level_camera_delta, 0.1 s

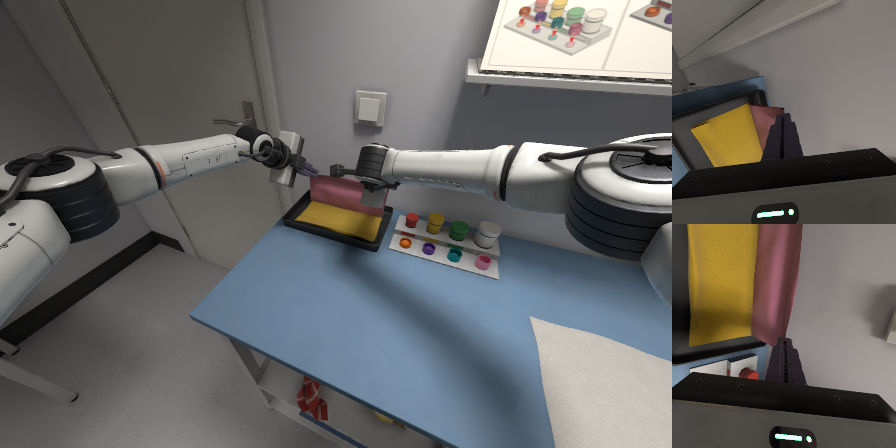R 127 353 583, 23 62 75, 24 -78 57, 2. L -70 354 667, 39 62 68, 25 -78 57, 2. Base. Head 8 40. Camera 478, 0 64 77, 100 0 0

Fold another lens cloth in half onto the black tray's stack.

R495510489497500501498 L495509488497500501503 B500500500
